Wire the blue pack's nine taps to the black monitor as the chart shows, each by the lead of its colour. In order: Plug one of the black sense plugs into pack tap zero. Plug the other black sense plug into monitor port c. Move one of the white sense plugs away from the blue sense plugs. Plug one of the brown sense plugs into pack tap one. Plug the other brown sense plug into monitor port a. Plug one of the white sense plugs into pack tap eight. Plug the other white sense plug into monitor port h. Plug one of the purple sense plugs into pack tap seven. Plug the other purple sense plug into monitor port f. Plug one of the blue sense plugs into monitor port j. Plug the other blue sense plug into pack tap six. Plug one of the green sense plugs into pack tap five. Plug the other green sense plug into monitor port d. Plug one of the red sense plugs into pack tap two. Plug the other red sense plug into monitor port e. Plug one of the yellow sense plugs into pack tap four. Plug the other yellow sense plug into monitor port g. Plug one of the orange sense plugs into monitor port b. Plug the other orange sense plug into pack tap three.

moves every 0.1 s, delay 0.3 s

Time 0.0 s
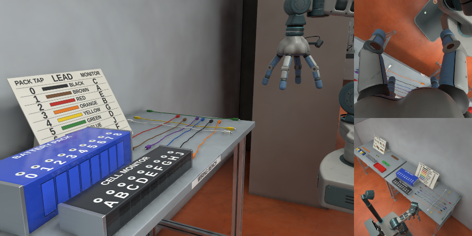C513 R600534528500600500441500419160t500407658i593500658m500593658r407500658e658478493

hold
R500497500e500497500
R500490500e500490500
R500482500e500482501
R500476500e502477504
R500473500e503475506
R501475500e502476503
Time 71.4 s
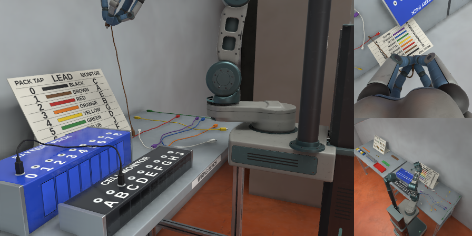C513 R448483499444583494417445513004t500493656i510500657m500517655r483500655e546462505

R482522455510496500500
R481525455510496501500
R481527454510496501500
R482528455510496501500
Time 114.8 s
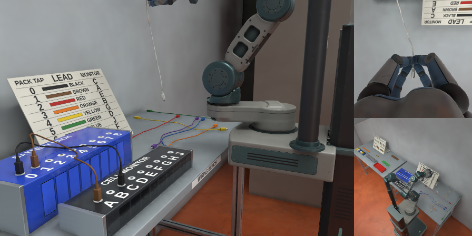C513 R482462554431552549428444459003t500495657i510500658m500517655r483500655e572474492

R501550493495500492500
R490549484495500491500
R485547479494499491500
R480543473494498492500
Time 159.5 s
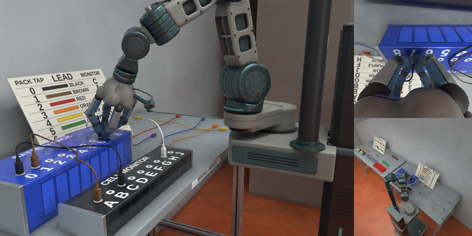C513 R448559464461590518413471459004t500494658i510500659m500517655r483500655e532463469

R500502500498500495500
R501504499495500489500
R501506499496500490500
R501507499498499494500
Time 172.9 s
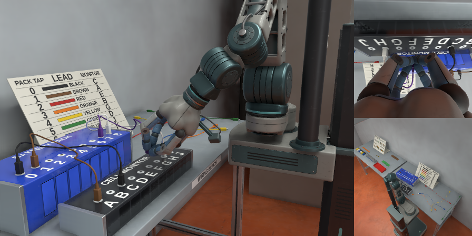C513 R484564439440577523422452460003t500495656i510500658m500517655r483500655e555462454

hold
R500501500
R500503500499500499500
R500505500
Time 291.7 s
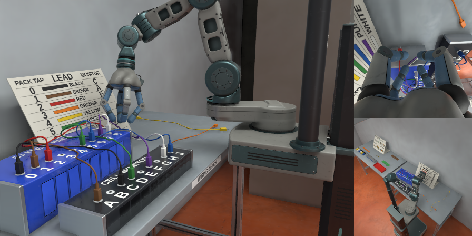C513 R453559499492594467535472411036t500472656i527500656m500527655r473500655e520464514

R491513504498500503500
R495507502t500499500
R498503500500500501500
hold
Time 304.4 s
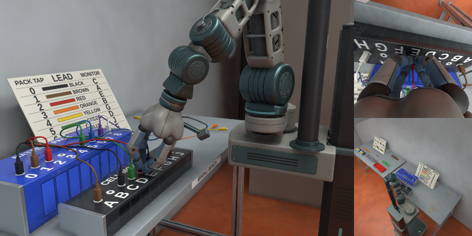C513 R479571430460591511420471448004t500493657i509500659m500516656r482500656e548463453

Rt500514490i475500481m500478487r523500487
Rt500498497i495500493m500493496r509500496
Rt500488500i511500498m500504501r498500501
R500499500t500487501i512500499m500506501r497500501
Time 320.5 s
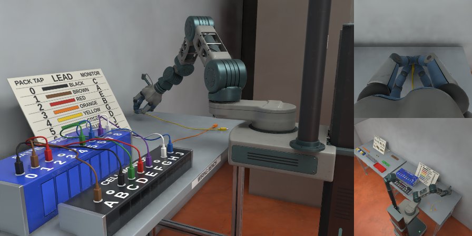C513 R451577632432564535573554542005t500493656i509500657m500517656r483500656e521486566

R521474486501497496500
R527467481503495494500
R531463479504493492500
R532460478505491490500
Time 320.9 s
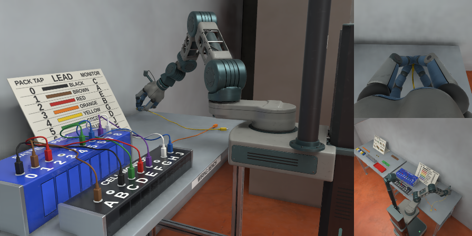C513 R455572629433566534573552544005t500493656i509500657m500517656r483500656e524482563

R531459478506489488500
R530458479507489487500
R530458479507489487500
R530457479508489487500
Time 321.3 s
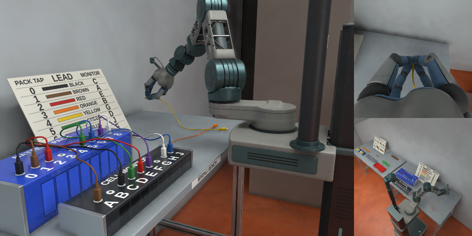C513 R468556620438571532574539555005t500493656i509500657m500517656r483500656e531470549

R529456480508489488500
R528456480508489488500
R527456480509490488500
R526455479510490489500
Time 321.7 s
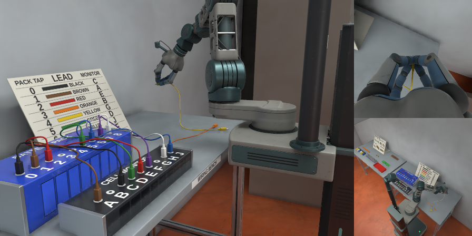C513 R481538611446578533569518570005t500493656i509500657m500517656r483500656e537462530

R526454478510490489500
R526455478510489489500
R525455478510489490500e497505476
R523454477511489491500
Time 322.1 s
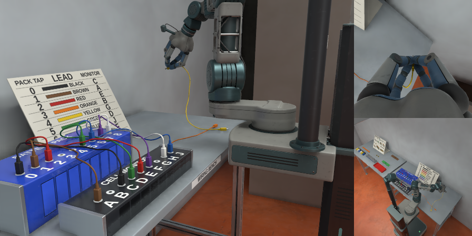C513 R493519602454581537559497581005t500493656i509500657m500517656r483500656e540461513

R521457477510490492500
R515470483507493494500
R509483491503495496500
R504489494502496498500
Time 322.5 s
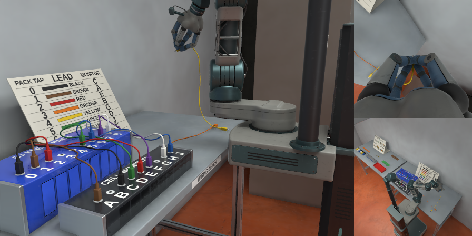C513 R503499592459580544544476586005t500493656i509500657m500517656r483500656e540464501

R504490494502497499500
R503490494502497498500e514503509
R504490494502497498500e534507510
R506490494502497499500e537506509
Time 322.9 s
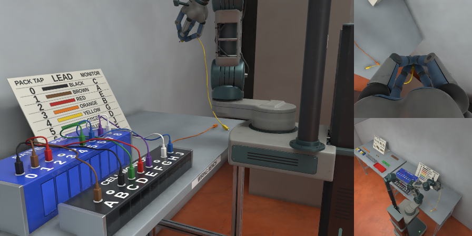C513 R507492587460579546537468587005t500493656i509500657m500517656r483500656e538465502

R506489493502496499500e527502509
R504487490502495499500e527500510
R504483487503493499500e539499514
R507479484504492499500e546499518
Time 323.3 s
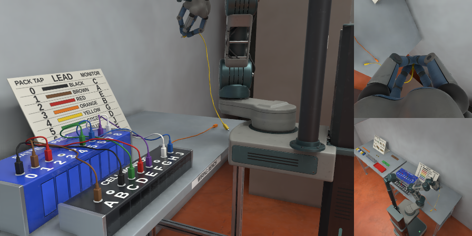C513 R509487584460578547533464587005t500493656i509500657m500517656r483500656e548468505

R506477482505492499500e546498522
R501476479505489499500e544496527
R497476476505487499500e542494530
R495475473505486499500e536496530
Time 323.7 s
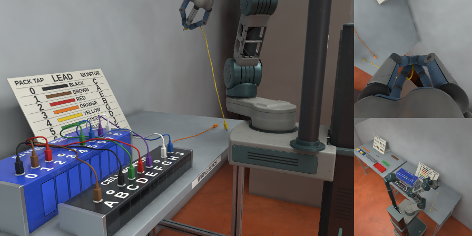C513 R511479578457577548523458588005t500493656i509500657m500517656r483500656e563468510

R486477468505482499500e523497528
R476480464505477500500e507495525
R466487464504475500500e491494519
R460494465504476499500e482495509
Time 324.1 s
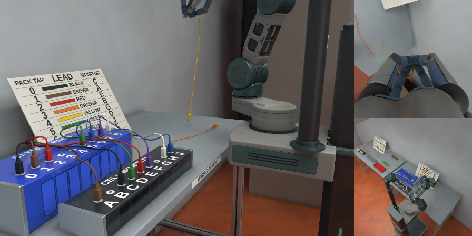C513 R510469567449574545506451587005t500493656i509500657m500517656r483500656e580466522

R456502467503477499500e477498497
R456508468503478499500e476500488
R458513469504479498500e476501479
R459518469504480498500e474502472
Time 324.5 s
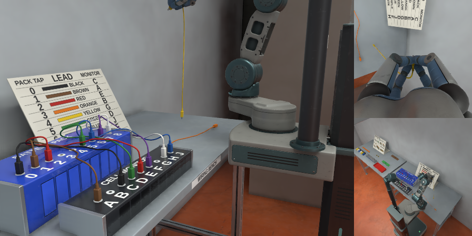C513 R495464552437572529475446581005t500493656i509500657m500517656r483500656e578464530

R460522467504481498500e473502463
R463525467505483497500e474502457
R465526466506484497500
R467528464507485497500
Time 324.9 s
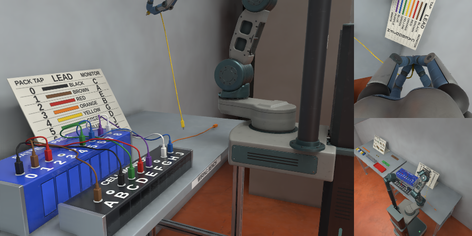C513 R476471538433573513451443566005t500493656i509500657m500517656r483500656e567464522

R470528463508485498500
R474528460508486498500
R478528458509487498500
R480528457510487498500
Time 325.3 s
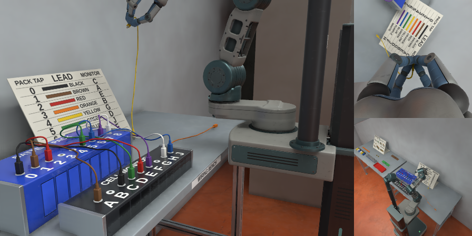C513 R461482524435576504434441547005t500493656i509500657m500517656r483500656e557465503

R483528455511487498500
R485528455511488498500
R487528455512489499500
R487528454512488499500
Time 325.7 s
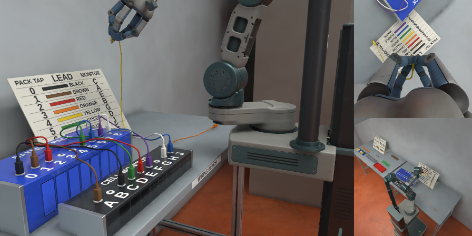C513 R451494505437578500424439525005t500493656i509500657m500517656r483500656e555464486

R488528453512488499500
R489528453512488500500
R490528453512488501500
R491528453512488501500
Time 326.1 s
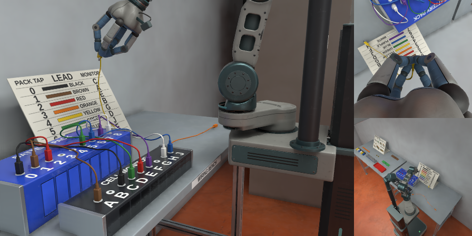C513 R445506486439579501421439500005t500493656i509500657m500517656r483500656e556462478

R492529453512488501500
R493530453512487501500
R494532454512487502500
R494534457512487502500
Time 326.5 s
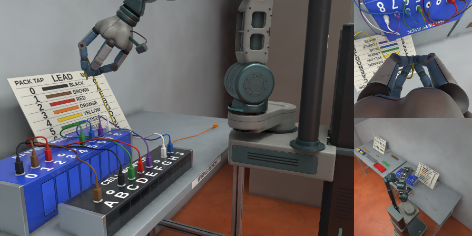C513 R440518466439579504423441476005t500493656i509500657m500517656r483500656e552461473

R496537463511489501500
R498539471510491501500
R501537480507493501500
R503532487505496500500
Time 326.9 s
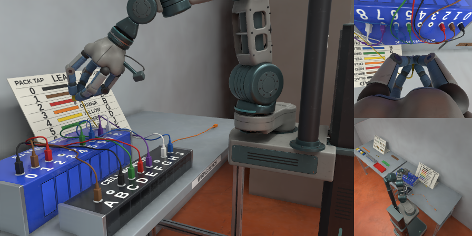C513 R437532447437577506431447452005t500493656i509500657m500517656r483500656e545462465

R503525494503498500500e493505487
R502520496
R502513498501499500500
R501507499
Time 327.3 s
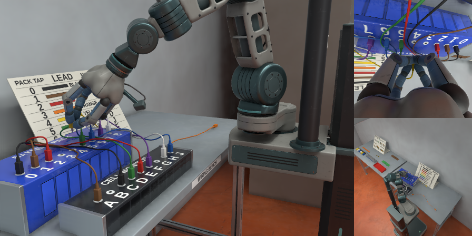C513 R437547439436576508435452441005t500493656i509500657m500517656r483500656e538464458

R501504500
hold
hold
hold
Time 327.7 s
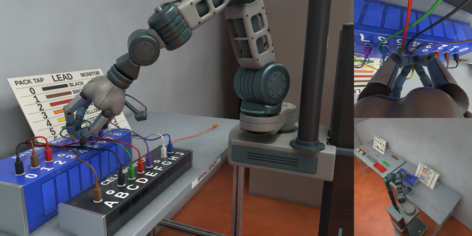C513 R438552437436576508436453439005t500493656i509500657m500517656r483500656e536465455

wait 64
R499504502499500498500
R498508503499500497500
R498509503
R500508500500500499500
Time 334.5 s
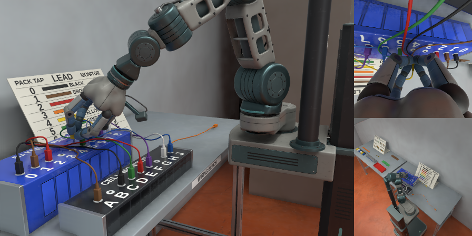C513 R438552438436576508436453440005t500493656i509500657m500517656r483500656e536465455

R501506500
R499504500
R497501498
R496500494
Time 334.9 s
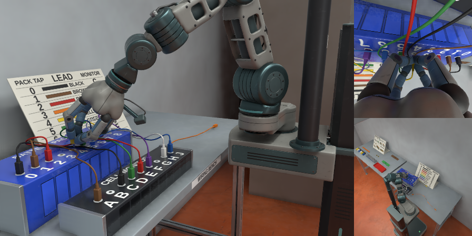C513 R438556438438578508434454440005t500493656i509500657m500517656r483500656e534466455

R496500493
R496500494
R498501495
R498501497
